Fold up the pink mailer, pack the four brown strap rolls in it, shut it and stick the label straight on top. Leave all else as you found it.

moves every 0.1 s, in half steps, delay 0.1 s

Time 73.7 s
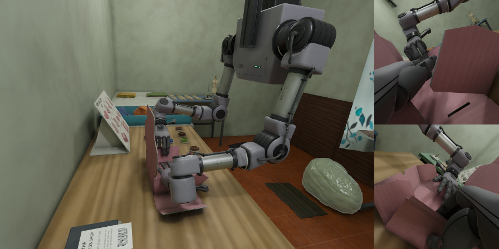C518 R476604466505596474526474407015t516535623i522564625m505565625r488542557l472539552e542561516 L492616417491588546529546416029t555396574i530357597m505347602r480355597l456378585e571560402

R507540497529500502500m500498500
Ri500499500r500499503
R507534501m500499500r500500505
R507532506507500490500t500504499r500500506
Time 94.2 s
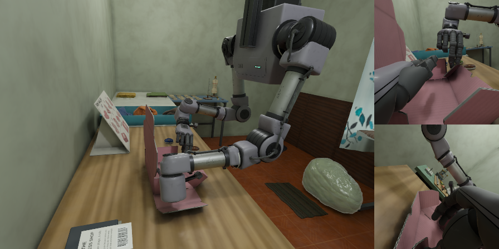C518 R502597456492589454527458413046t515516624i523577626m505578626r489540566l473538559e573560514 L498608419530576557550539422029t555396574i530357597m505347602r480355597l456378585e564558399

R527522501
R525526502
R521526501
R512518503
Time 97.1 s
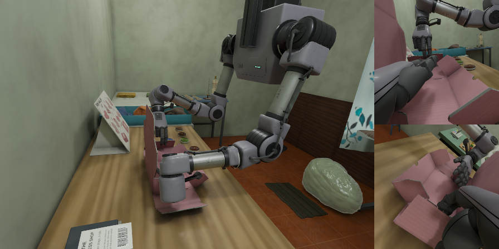C518 R470593484497600509530509405073t515503625i524590626m505590626r489540566l473538559e537561515 L498608419531576557550539422029t555396574i530357597m505347602r480355597l456378585e564558399

R483520559507500501500
R483528559505500502500
R483532552
R484538551
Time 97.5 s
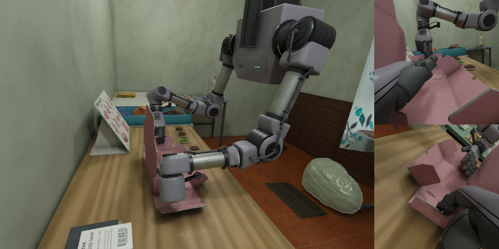C518 R466597497496599514530515406073t515503625i524591626m505591626r489540566l473538559e534559526 L498608419531576557550539422029t555396574i530357597m505347602r480355597l456378585e564558399

R485542549
R490552540
R492552530
R497534517
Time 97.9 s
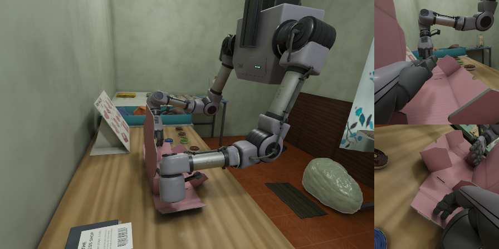C518 R462607507496599514530515406073t515503625i524590626m505592626r489540566l473538559e532557535 L498608419531576557550539422029t555396574i530357597m505347602r480355597l456378585e564558399

R502508504m500499499
R507478490m500499499
R510456478
R512448468495500498500
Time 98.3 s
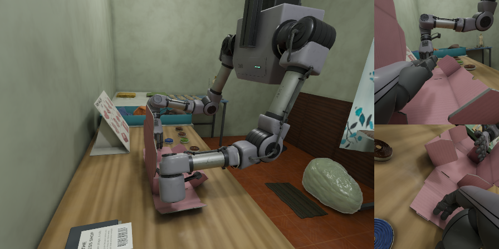C518 R462608507495599514530515406072t515503625i524590626m505590625r489540566l473538559e532557535 L498608419531576557550539422029t555396574i530357597m505347602r480355597l456378585e564558399

R514448460492500497500m500501501
R518454454489500496500 L511516504510500484500
R519456447487500495500
R520452449484500494500
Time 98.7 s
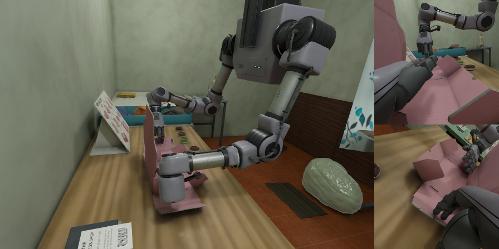C518 R465597499497599510530510405073t515503625i524590626m505591625r489540566l473538559e533558532 L498608419531576558550539423029t555396574i530357597m505347602r480355597l456378585e564558399

R517446457479500492500 L511518504
R515440466473500490500
R510440475473500490500
R507462486481500493500
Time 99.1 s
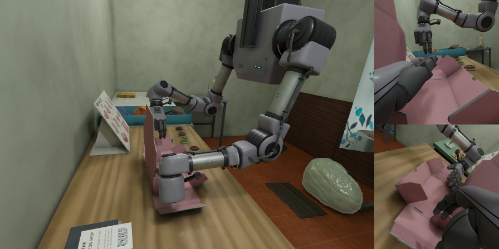C518 R468586488501600495531495405073t515503625i524590626m505591626r489540566l473538559e532558533 L498608419531575558550539423029t555396574i530357597m505347602r480355597l456378585e563558399

R503486496
hold
hold
R501514479494502511500t500501500m500498500
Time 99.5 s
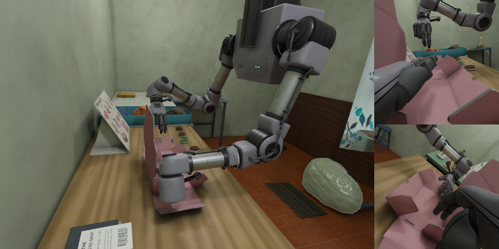C518 R469581486504599487530486406073t515503625i524590626m505591626r489540566l473538559e531556537 L498608419531575558550539423029t555396574i530357597m505347602r480355597l456378585e563558399

R501526460490504520500t500505500i500496500m500495500
R505530449488506526500
R502528453488506526500t500504500m500495500
R505530454488508526500t500504500i500496500m500495500
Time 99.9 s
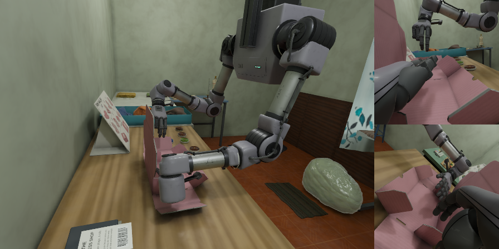C518 R469585479492598481530484406066t515506625i524587626m505587626r489540566l473538559e537559531 L498608419531575558550539423029t555396574i530357597m505347602r480355597l456378585e563558399

R505530454488506526500t500504500i500496500m500495500
R505532454490506525500t500504500i500496500m500495500
R503536459490506522500t500504500i500496500m500495500
R504540471492504517500t500504500i500496500m500495500
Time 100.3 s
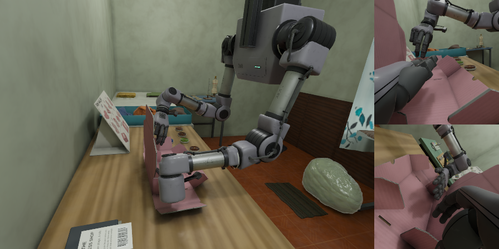C518 R468591468473593473528481406057t515510625i524583626m505581626r489540566l473538559e548562520 L498608419531575558550539423029t555396574i530357597m505347602r480355597l456378585e563558399

R501540484496502511500t500504500i500496500m500494500
R501540493t500504500i500495500m500494500
R502540499498500501500t500504500i500495500m500494500
R504542503t500504500i499494500m500494500
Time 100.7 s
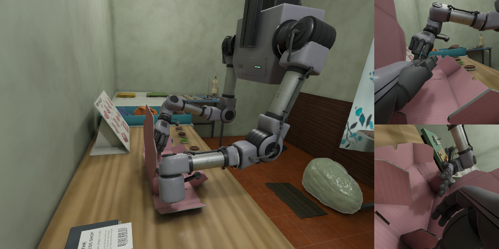C518 R468599464465589471528480406046t515515625i523578626m505575626r489540566l473538559e553562516 L498608419531575558550539423029t555396574i530357597m505347602r480355597l456378585e563558399

R504538503t500504500i499494500m500494500
R503526501t500504500i499494500m500494500
Rt500505500i499494500m500494500
R503504501t500505500i499494500m500494500
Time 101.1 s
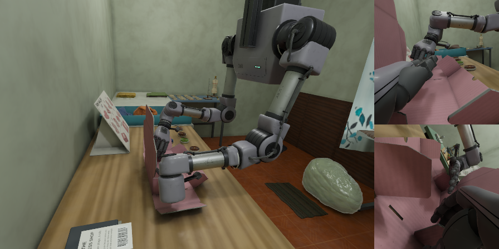C518 R468606464465589470528479406034t515519625i523571626m505567626r489540566l473538559e553562516 L498608419531575558550539423029t555396574i530357597m505347602r480355597l456378585e563558399

R503504501t500505500i499493500m500494500
Rt500505500i499493500m500494500
R501504502t500505500i499493500m500494500
R501504502t500505500i499493500m500494500
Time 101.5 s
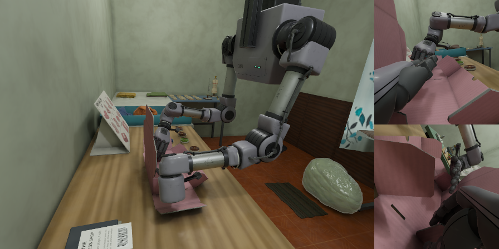C518 R468607464465589470528479406021t515525625i522563626m505560626r489540566l473538559e554562516 L498608419531575558550539423029t555396574i530357597m505347602r480355597l456378585e563558399

R501504502t500506500i499493500m500494500
Rt499506499i499493499m500494499
R503504501t499506500i499494499m500498499
R504504503t500505500
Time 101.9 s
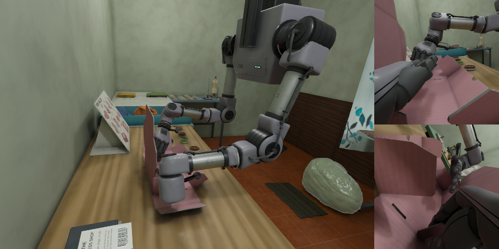C518 R468608464465589470528479406007t515532625i521554626m505554626r489540566l473538559e553562516 L498608419531575558550539423029t555396574i530357597m505347602r480355597l456378585e563558399

R502506504t500504500
R502504504t500505500
hold
Rt501511496i499494497m500494497r500500499l500500499
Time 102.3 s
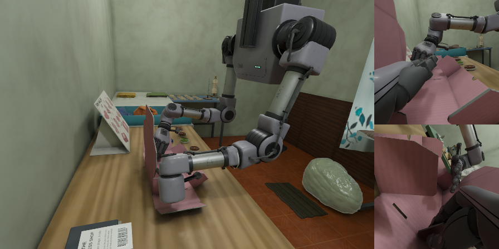C518 R468608464465589470528479406001t515536625i521552626m505554626r489540566l473538559e553562516 L498608419531575558550539423029t555396574i530357597m505347602r480355597l456378585e563558399

Rt503521491i499488495m500488494r500500497l500500497
Rt504529485i499483492m500484491
R504504503t504526488i499486493m500486492r500500497
R505506502t505527487i499484493m500485492r500500497l500500498 L512510503
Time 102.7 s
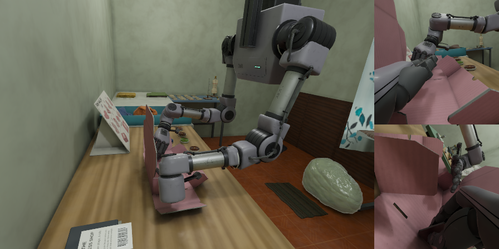C518 R468608464465589470528479406000t514539624i521551625m505553625r489540563l473538557e553562516 L498608419531575558550539423029t555396574i530357597m505347602r480355597l456378585e563558399

R506510504l500500498 L517474503508500485500
R506512504r500500497l500500498 L522436496505502487500
Rl500501498 L532430474493504499500
Ri499484492m500485491r500501497l500501498 L543448451478504510500
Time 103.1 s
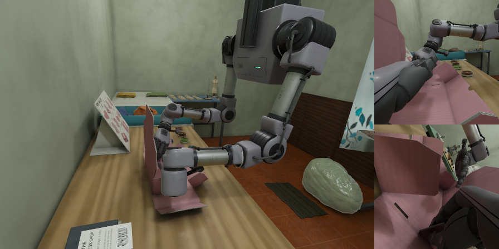C518 R468609464465588469528479406000t514540623i521551625m505553625r489540560l473538555e554563516 L501599418534574558551537422029t555396574i530357597m505347602r480355597l456378585e567559399

R508510503 L551472443472504515500
Rr500501498l500501498 L549482440471506518500
L549490440471506518500
L549490440471506518500
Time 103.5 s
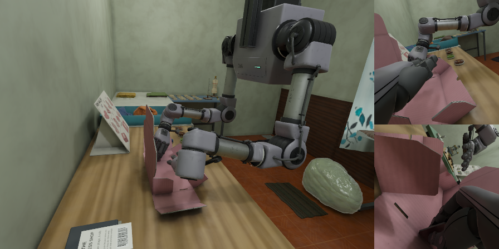C518 R468609464465588469528479406000t514539623i521550625m505553625r488542557l473539552e554562516 L510594405526588540544526414029t555396574i530357597m505347602r480355597l456378585e579560393

Rt506527487r500501499l500501499 L550490441469506519500
L549492440469504519500
L550494441469504519500
L550496441468506517500
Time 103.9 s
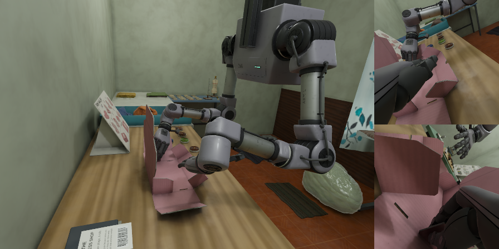C518 R468609464465588469528479406000t514539623i521550625m505553625r488543556l472540551e554562516 L520592391513598517539511409029t555396574i530357597m505347602r480355597l456378585e594558383

L541512452472506515500
L533534462475504514500
L518556487486502509500
L504562509
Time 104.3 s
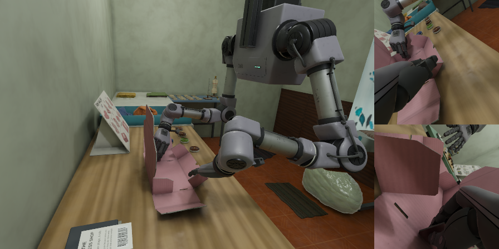C518 R468609464465588469528479406000t514539623i521550625m505553625r488543556l472540551e554562517 L527596381503600498535497406029t555396574i530357597m505347602r480355597l456378585e608553376

L489536527
L482504537
L481492544
Rt507527487m500486492 L483496548
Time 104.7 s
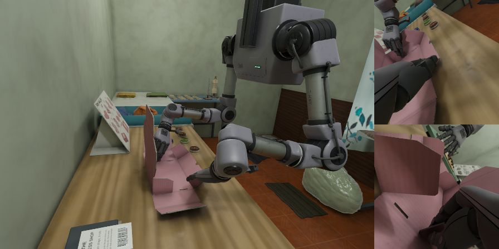C518 R468609464464588470528479406000t514539623i521550625m505553625r488543556l472540551e554562516 L524602387502600498535497406029t555396574i530357597m505347602r480355597l456378585e605558388

L490502549
L498508547
L505516548
L510522544m500499499
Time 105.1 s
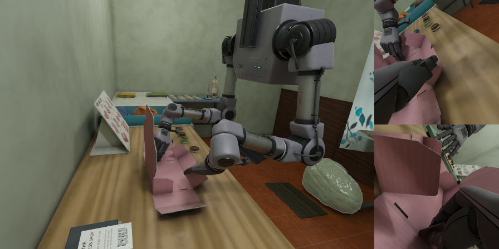C518 R468609464464588470528479406000t514539623i521550625m505553625r488543556l472540551e554562516 L522603397502600498535497406029t555396574i530357597m505347602r480355597l456378585e600561403

L514528540
L515534533
L515538528i500500499
L515536522
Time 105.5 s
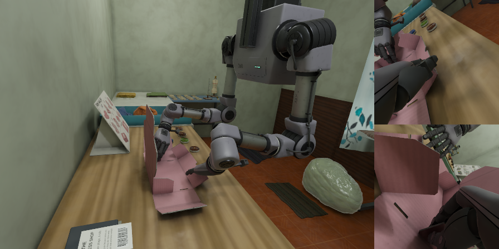C518 R468609464465588470528479406000t514539624i521550625m505553625r488543556l472540551e554562516 L524609405502600498535497406030t555396574i530357597m505346602r480355597l456378585e600561415

L510522513
Li500500501
L503502501i500499500m500500501
Li500501501
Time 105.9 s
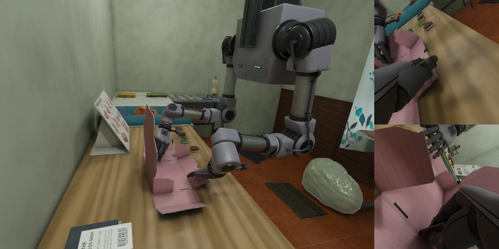C518 R468609464465588470528479406000t514539624i521550625m505553625r488543556l472540551e554562516 L526612407502600498535497406030t555396574i530356596m505346601r480355597l456378585e602561419

Li500500499m500501501
L502496499m500503503
L499460494i500500501
L495422489i500501502m500500499
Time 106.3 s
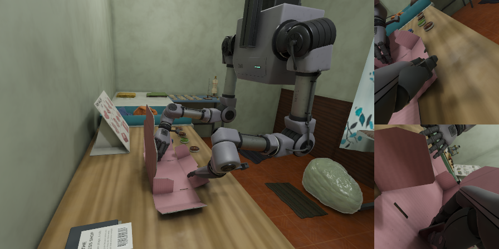C518 R469609464465588470528479406000t514539623i521550625m505553625r488543556l472540551e554562516 L526611407502600498535497406029t555396574i530356596m505347603r480355597l456378585e602561419

L490404487502500499500i500501501m500499498
Rt508527487 L485406492507498497500
L473434499515496491500
L462466509524494485500
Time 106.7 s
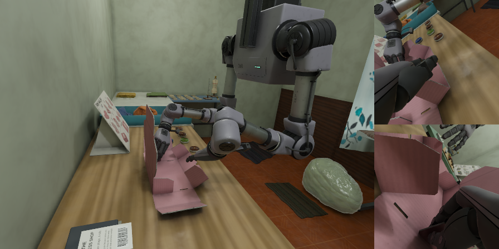C518 R469609464464588470528479406000t515539624i521550625m505553625r488543556l472540551e554562516 L523592405503600501536500407029t555396574i530357597m505347602r480355597l456378585e599562414

L458494515531494481500
L459508517531492481500
L459514517531492481500
L460516519530492484500
